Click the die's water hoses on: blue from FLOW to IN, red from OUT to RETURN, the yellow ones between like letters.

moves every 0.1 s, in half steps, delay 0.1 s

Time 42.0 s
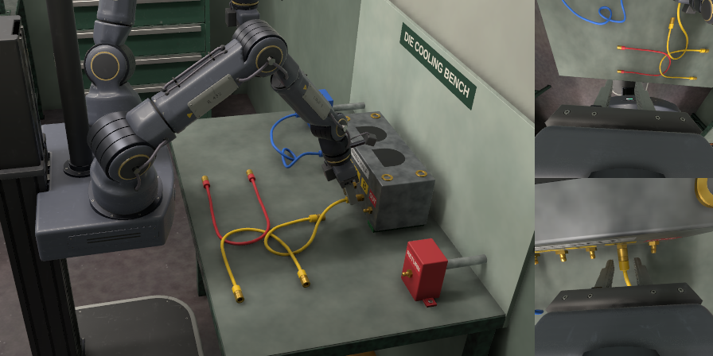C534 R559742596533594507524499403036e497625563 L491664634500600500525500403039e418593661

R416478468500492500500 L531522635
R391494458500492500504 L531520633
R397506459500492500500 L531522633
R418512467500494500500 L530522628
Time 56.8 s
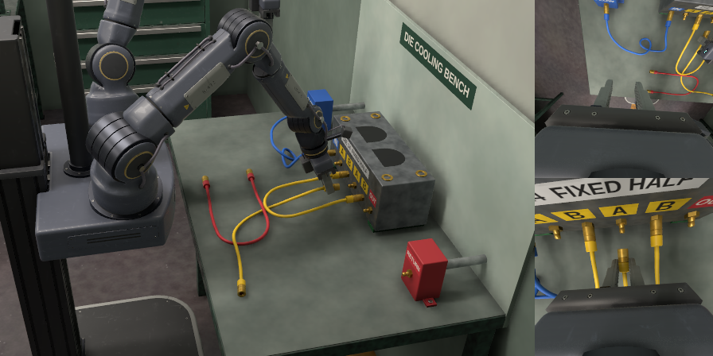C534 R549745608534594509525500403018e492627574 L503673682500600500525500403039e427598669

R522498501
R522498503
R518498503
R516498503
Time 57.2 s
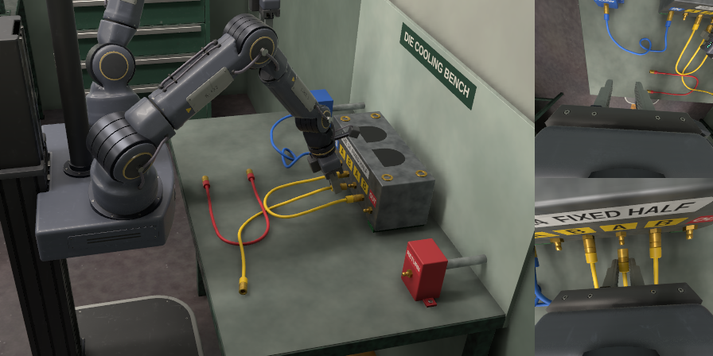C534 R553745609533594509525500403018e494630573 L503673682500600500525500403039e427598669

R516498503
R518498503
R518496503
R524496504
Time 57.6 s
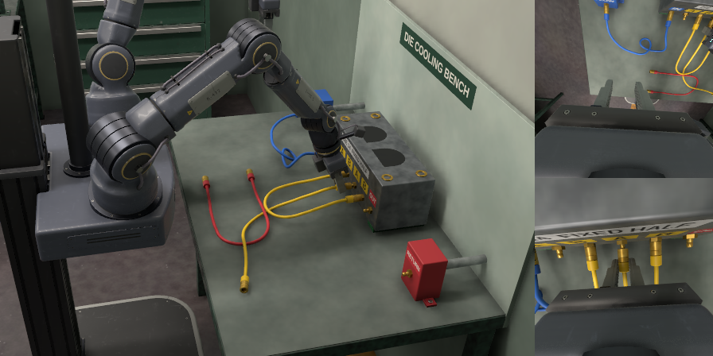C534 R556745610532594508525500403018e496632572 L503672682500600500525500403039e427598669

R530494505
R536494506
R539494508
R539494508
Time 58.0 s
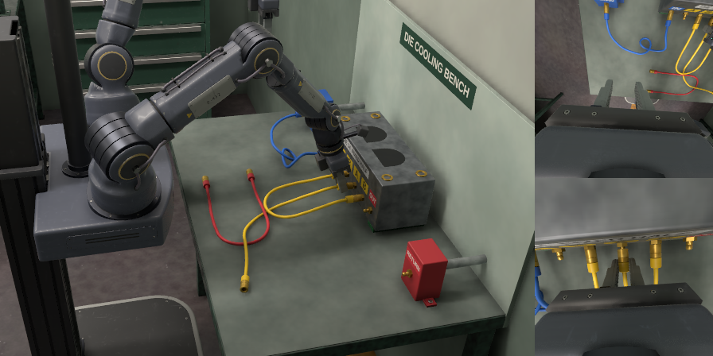C534 R557745610530595507525500403018e498634571 L502672682500600500525500403039e427598669

R532494505
R522494503
R512496500
R502496498
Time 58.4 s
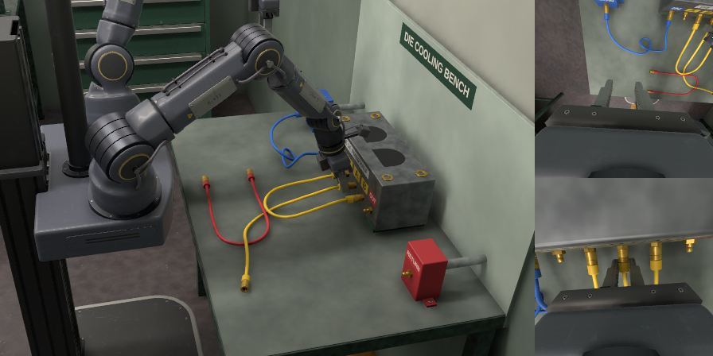C534 R557745610531595508525500403018e497633571 L503673682500600500525500403039e427598669

R492496497
R490496496
hold
hold
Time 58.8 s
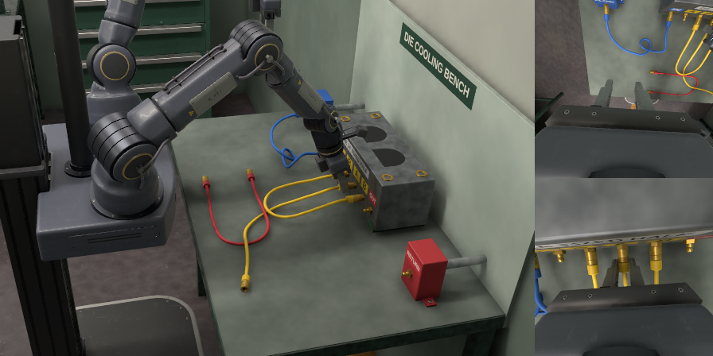C534 R557745610534594509525500403018e496632572 L503673682500600500525500403039e427598669

hold
R496496497
R500496498500500500518
R502496498
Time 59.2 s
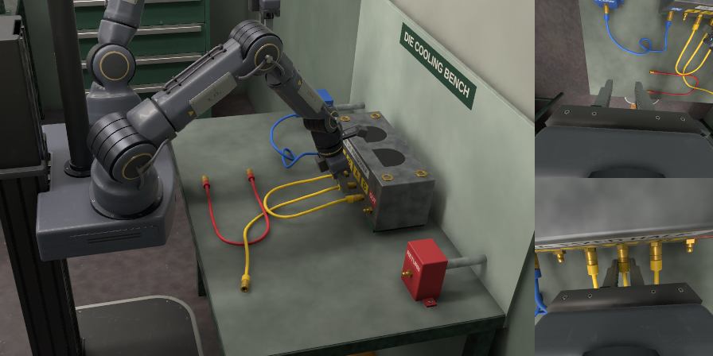C534 R557745610533594509525500403018e496632572 L503673682500600500525500403039e426598668

hold
hold
R500496498
hold
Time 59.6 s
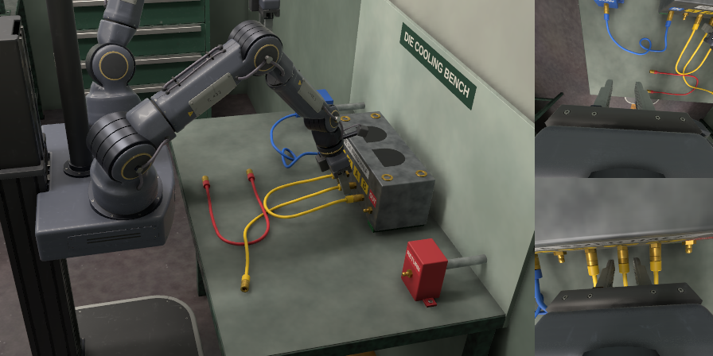C534 R558745610533594509525500403036e496632572 L503673682500600500525500403039e427598669

R496496497
R494486497
R490474496500498500500
R482462497500496500500
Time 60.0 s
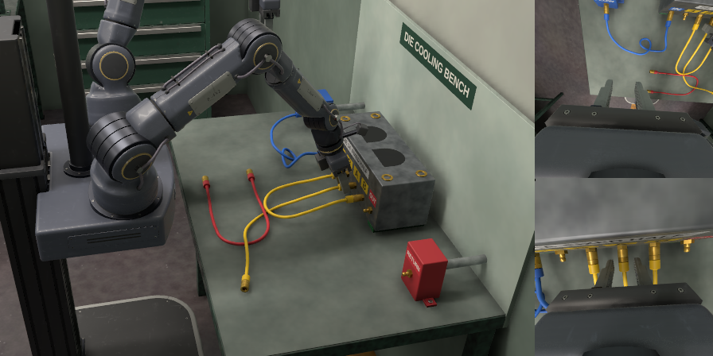C534 R557742610533594509525500403036e495630571 L503673682500600500525500403039e427598669

R471458502500492500500
R447466514500472500500
R421478526500448500500
R405492536500434500500
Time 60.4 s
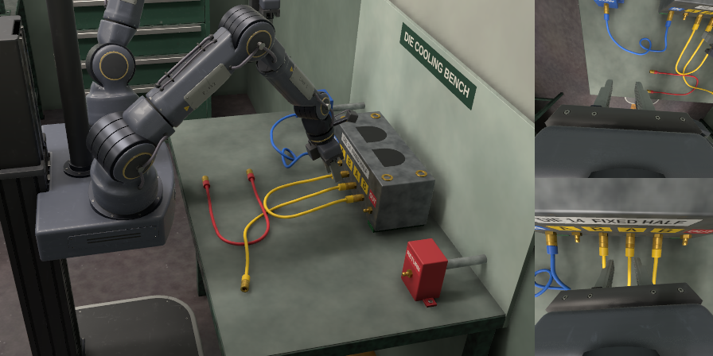C534 R546735613531594516546500411036e491621567 L503673682500600500525500403039e427598669

R398504542500426500503
R393510546500422500500
R394510544500422502504e527514468
R394510544500422502500e533524469
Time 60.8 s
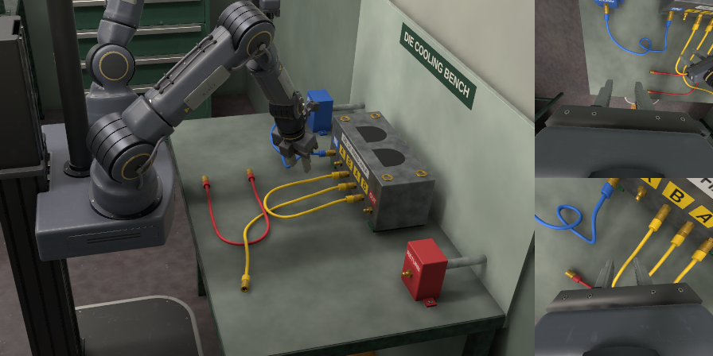C534 R523737623517594530587500450040e493620561 L503673682500600500525500403039e427598669

R394510544500420500500
R398510542500424500500
R407508538500432500500
R433506526500452502500
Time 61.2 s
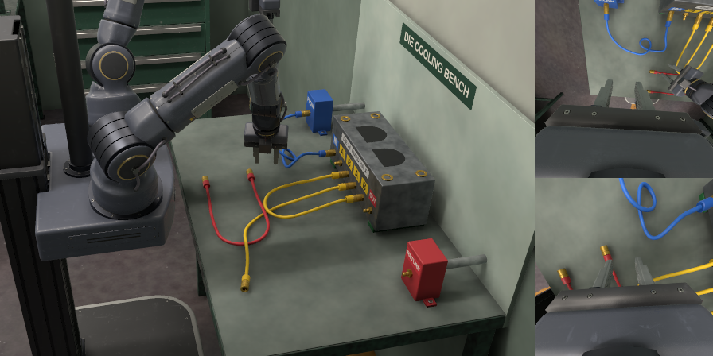C534 R501739632499594534600499506040e499627559 L503673682500600500525500403039e427598669

R461504514502472502500
R483500505502488500500
R494500501500496500500
R498498500
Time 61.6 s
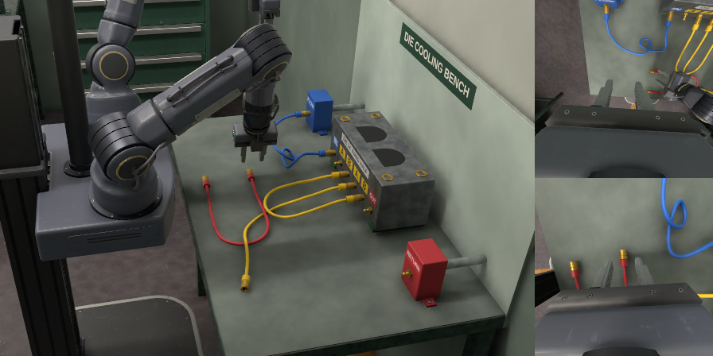C534 R496740635493594533598500519040e501629559 L503673682500600500525500403039e427598669

hold
R498498498
hold
R498508498
R496524497
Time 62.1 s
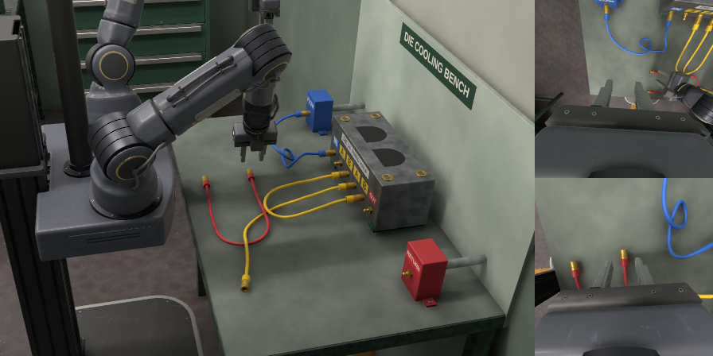C534 R496740635493594534598500519040e501630560 L503673682500600500525500403039e427598669

R496540497
R496550497
R496554497
R498546498
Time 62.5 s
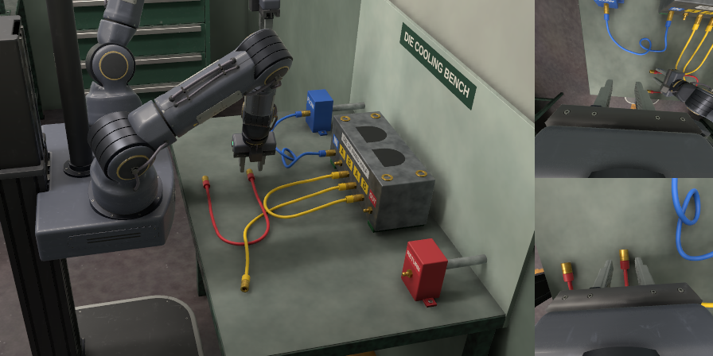C534 R495751635493594533598500519040e502635565 L503673682500600500525500403039e427598669

R498530498
hold
hold
hold
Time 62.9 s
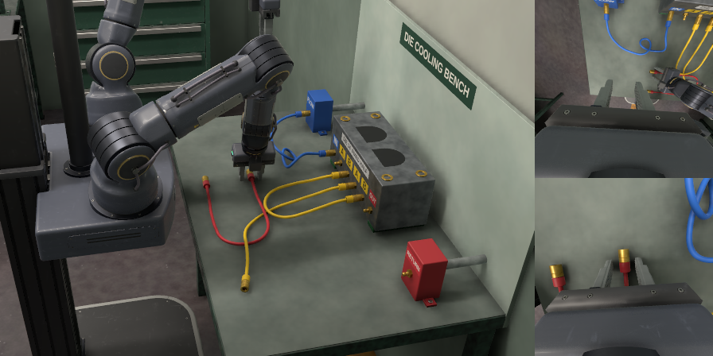C534 R495755634493594534598500519040e502638567 L503673682500600500525500403039e427598669

R500498498500500500470
hold
R498500498
hold
hold
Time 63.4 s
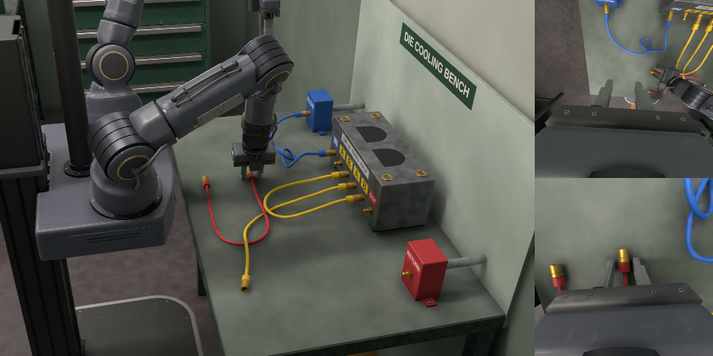C534 R495755634493594534598500519018e502638567 L503673682500600500525500403039e427598669

hold
hold
hold
R498478498
R498458498
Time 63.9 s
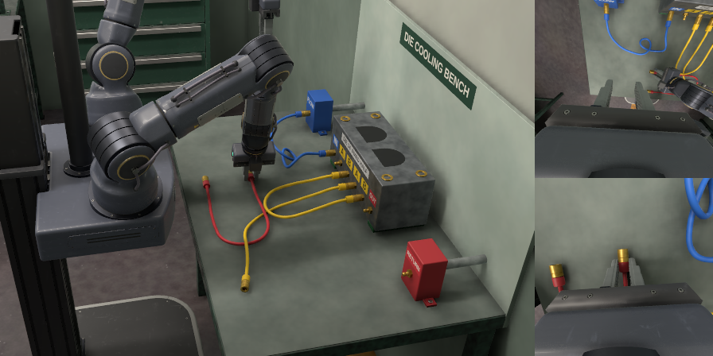C534 R495752634493594534598500519018e502637566 L503673682500600500525500403039e427598669

R501440496500502500500
R508432489500508500500
R530440466500526500500
R552454439500544500500
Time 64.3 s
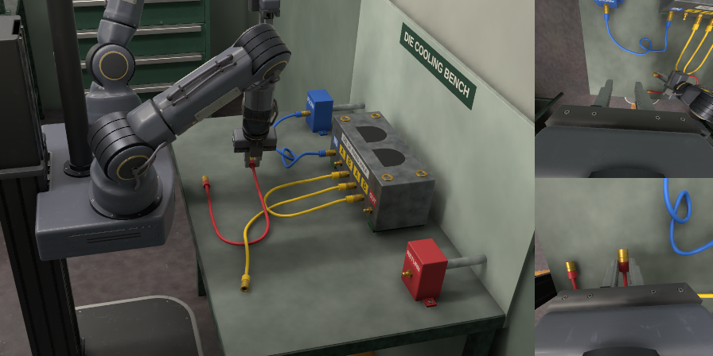C534 R500739629498594534600500505018e499627559 L503673682500600500525500403039e427598669

R571474420502560500500
R581492410500570500500
R586498404500574500500
R586498406500574500500
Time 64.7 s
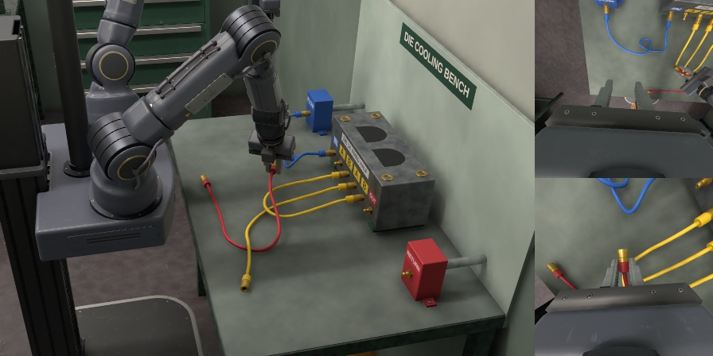C534 R516737613513594532592501461018e493617554 L503673682500600500525500403039e427598669

R588498403498576500500
R586500404498574498500
R588500403500574498500
R584502408500570500500
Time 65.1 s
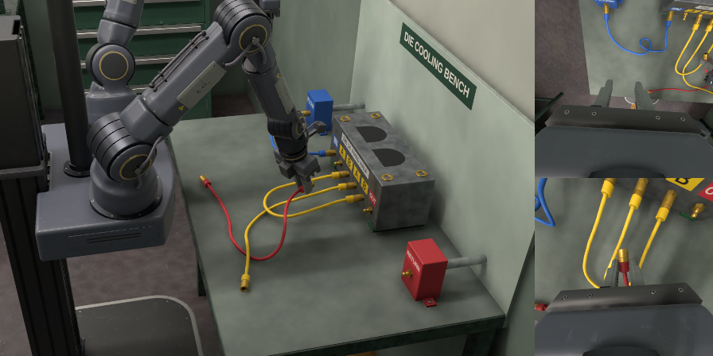C534 R538738589530594518551501414018e490614554 L503673682500600500525500403039e427598669

R579510424498560500500
R569520448498544500500
R550526476500524500500
R531526495500508500500
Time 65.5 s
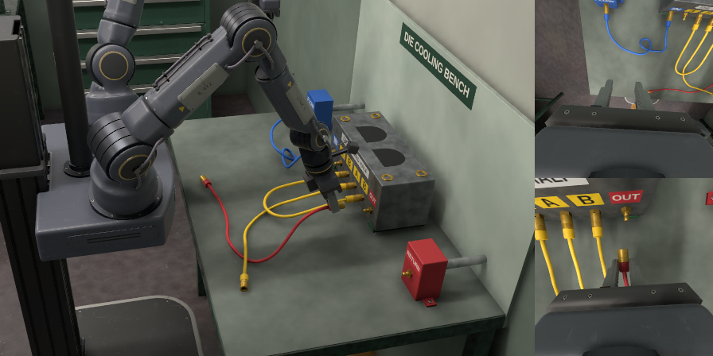C534 R551741580533594509525500403018e495619556 L503673682500600500525500403039e427598669

R520520503
R514516504
hold
hold
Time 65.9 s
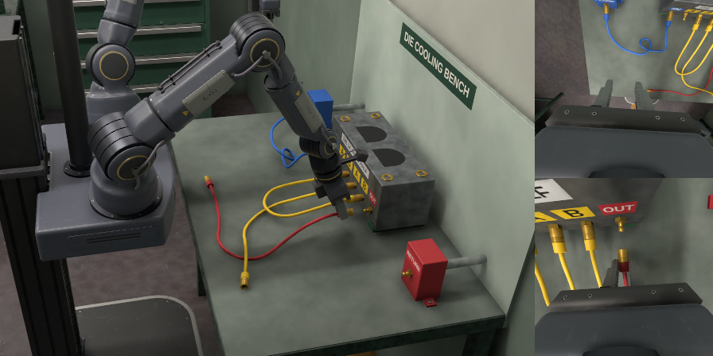C534 R554745581533594509525500403018e497623557 L503673682500600500525500403039e427598669

hold
hold
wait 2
R506498499
R514498500500502500500
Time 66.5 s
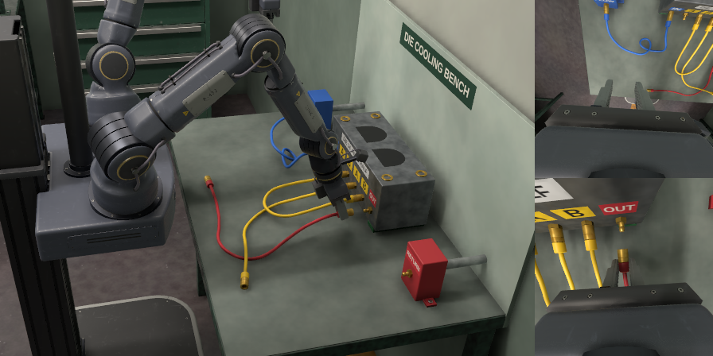C534 R555745581533594509525500403018e498623556 L503673682500600500525500403039e427598669

R518498503
R522498503e514514488
R522498503
R520498503
